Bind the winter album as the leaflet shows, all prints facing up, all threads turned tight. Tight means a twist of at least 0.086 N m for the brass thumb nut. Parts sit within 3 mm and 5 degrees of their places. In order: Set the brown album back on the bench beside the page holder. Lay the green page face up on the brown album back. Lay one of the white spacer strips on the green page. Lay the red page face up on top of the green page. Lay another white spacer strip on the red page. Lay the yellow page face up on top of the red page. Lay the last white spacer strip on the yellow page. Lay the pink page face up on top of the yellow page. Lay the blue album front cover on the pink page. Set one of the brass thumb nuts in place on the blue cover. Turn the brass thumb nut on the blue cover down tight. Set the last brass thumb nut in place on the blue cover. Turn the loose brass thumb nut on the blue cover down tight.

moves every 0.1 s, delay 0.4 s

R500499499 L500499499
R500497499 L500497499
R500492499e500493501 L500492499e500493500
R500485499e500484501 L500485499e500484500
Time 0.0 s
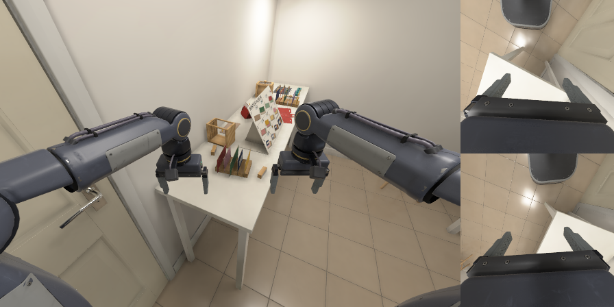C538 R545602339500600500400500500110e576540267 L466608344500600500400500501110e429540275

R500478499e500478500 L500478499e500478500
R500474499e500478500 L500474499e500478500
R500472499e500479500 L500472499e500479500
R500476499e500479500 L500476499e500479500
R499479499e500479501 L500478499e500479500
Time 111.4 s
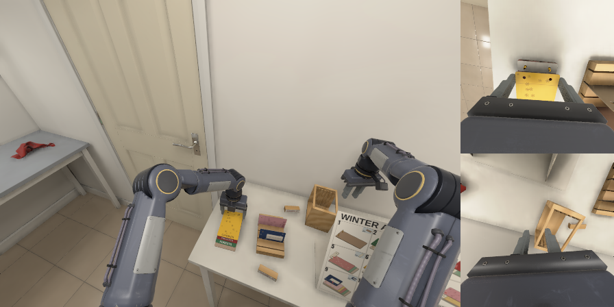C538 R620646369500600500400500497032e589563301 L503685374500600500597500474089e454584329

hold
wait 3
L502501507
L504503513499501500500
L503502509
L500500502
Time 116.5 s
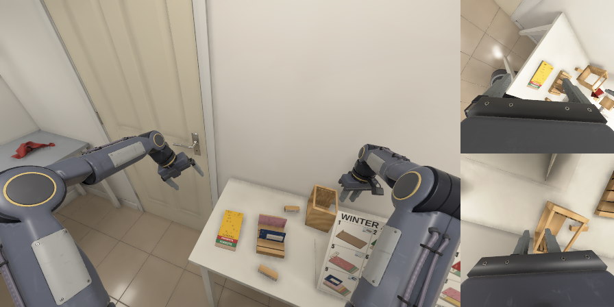C538 R619651369500600500400500497032e590564302 L459636381541590511588457522108e410563302

hold
hold
R500499499
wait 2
B500498499
B500490495
B500480489
B500469483
B499459477
B499450473
B499443469
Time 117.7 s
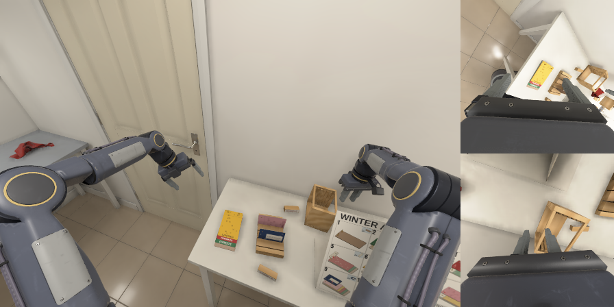C538 R620651369500600500400500497032e591564302 L459636381541590511588457522108e411563302

B498438466
B498435464
B498431462
B498430461
L501499499 B497432462
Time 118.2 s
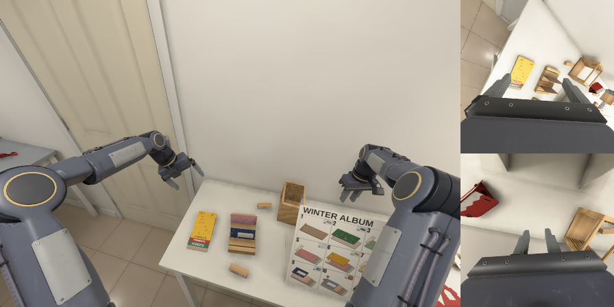C538 R620651369500600500400500497032e594564301 L459636381541590511588457522108e414563303

B498436464
L498499498500499500500 B499441468
B499447471
B499455475
B499465480
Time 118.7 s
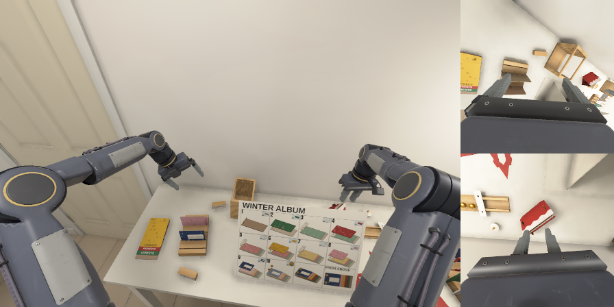C538 R620652369500600500400500497032e589564301 L459636381541591511588458522108e409563302

B500474485
L498499499 B500485491
hold
hold
hold
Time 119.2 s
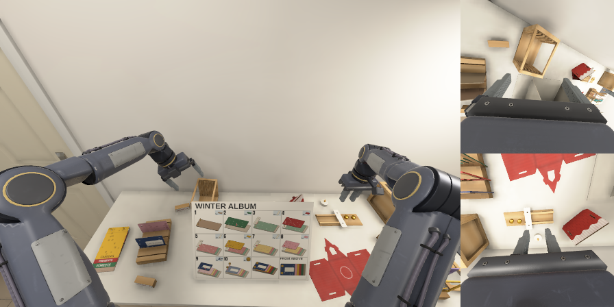C538 R619651369499600500400499497032e589564302 L458636381541591511588458523108e409563302

hold
hold
hold
hold
R500517503
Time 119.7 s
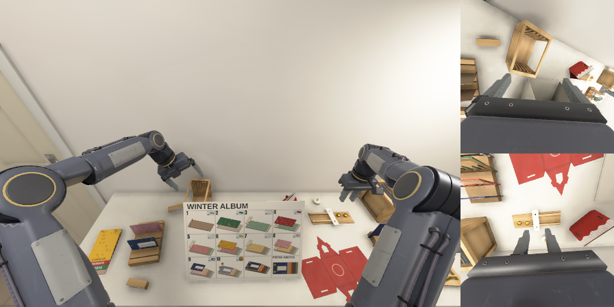C538 R620651369500600500400500497032e590564302 L459636381541591511587458523108e410563302

R501536507
R501549509
R501549510
R501542508
R501534506
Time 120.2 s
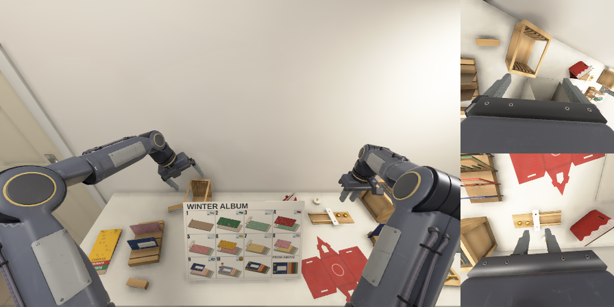C538 R620653370500600500400500497032e590565303 L459636381541591511588458523108e410563302

R501521504
R499513502
R500505501
hold
R500499499
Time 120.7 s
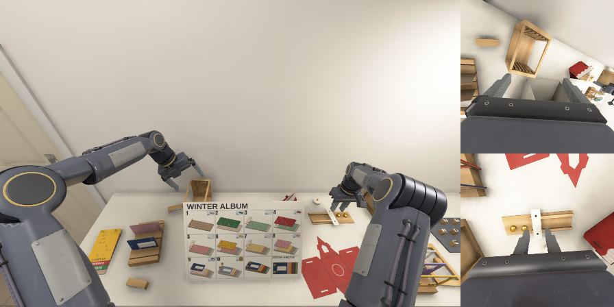C538 R621677374500600499400500497032e593579312 L459636381541591511588458523108e410563302

hold
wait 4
R500513499
R500525499
R500526499
R500516499
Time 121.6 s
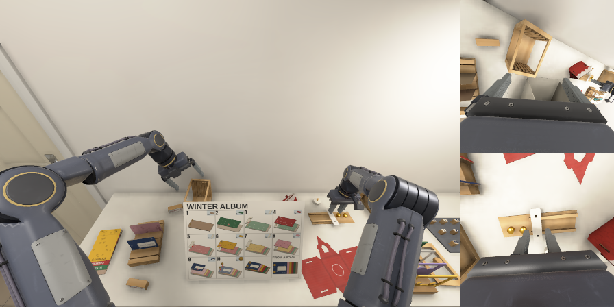C538 R621681375500600500400500497032e593581314 L459636381541591511588458523108e410563302

R499507499
R499501499
hold
R500499499500500500481
hold
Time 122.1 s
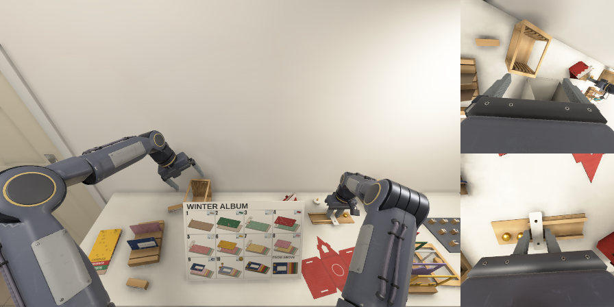C538 R621690375500600500400500497032e594587316 L459636381541591511588458523108e410563302

hold
R499499499
hold
hold
hold
R497476499500499500500
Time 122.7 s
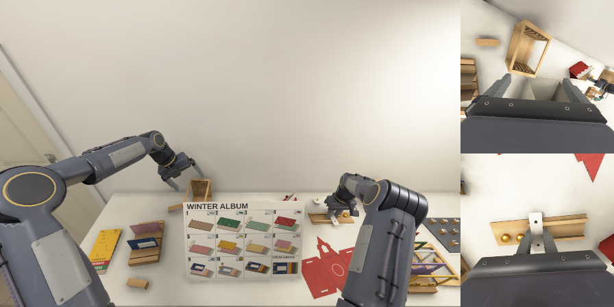C538 R621691375500600500400500497023e594587316 L459636381541591511588458523108e410563302

R491453499500497500500
R477445499501493499500
R462454498500489500500
R448464499500486500500
R441475498499484500500
R437482498499482500500
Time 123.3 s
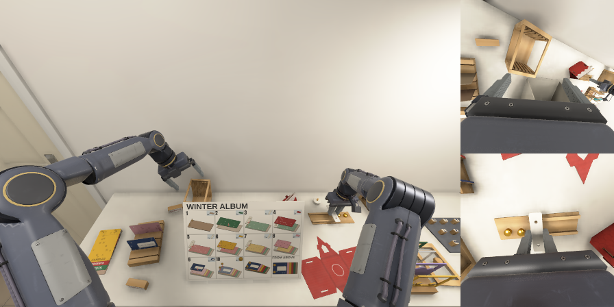C538 R619681375500600500400500495023e593581314 L459636381541591511588458523108e409563302

R435483498500481500500
R437484498500482500500
R438484499500483501500
R436483499500482501500
R438483498500482500500
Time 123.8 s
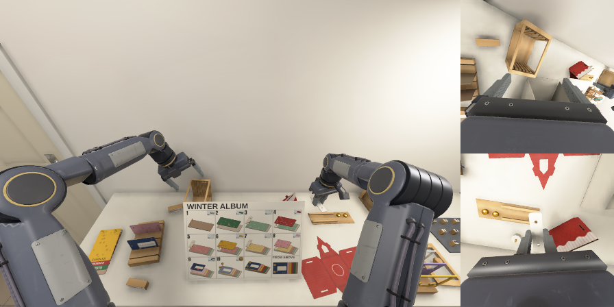C538 R593664375500600500405500469023e582565308 L459636381541591511588458523108e410563302

R437484498500483500500
R436484498500482500500
R437484498500482500500
R438483499500482501500
R438484498500483501500
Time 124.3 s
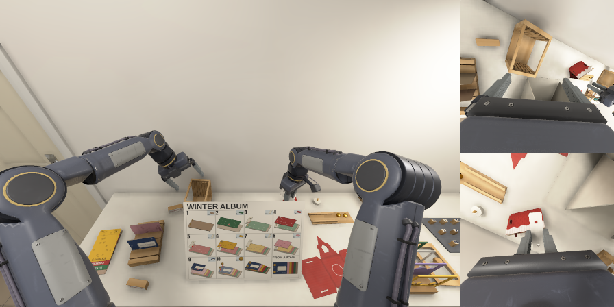C538 R563657375500600500418500443023e570558307 L459636381541591511588458523108e410563302

R437483498500482500500
R439484498500483500500
R440484498500483500500
R450487498500486500500
R461489499500488501500
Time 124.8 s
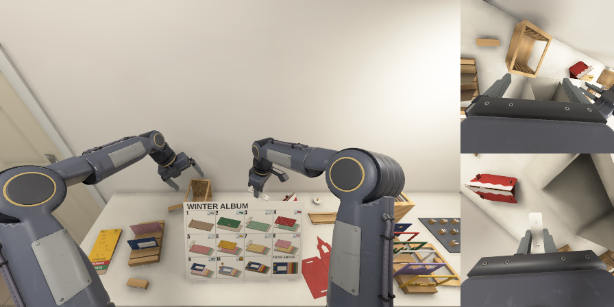C538 R526647374500600500444500417023e557557309 L459636381541591511588458523108e410563302

R472492499500491501500
R480494499500494500500
R489497499
hold
hold
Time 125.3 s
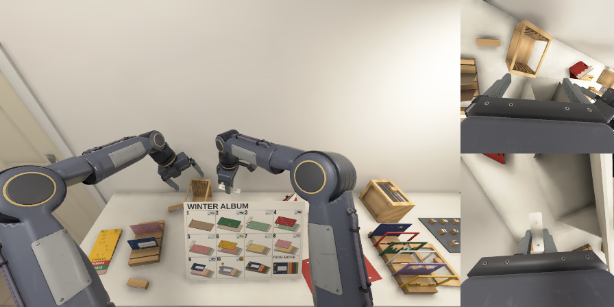C538 R499641374501600500467500406023e543561313 L459636381541591511587458523108e410563302

hold
hold
hold
R503500499
hold
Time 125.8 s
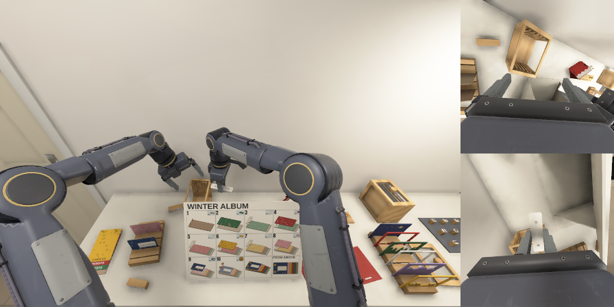C538 R491639374500600500474500403023e539563314 L459636381541591511587458523108e410563302

hold
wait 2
B500505502
B500514507
B500525514
R497499498 B500535520
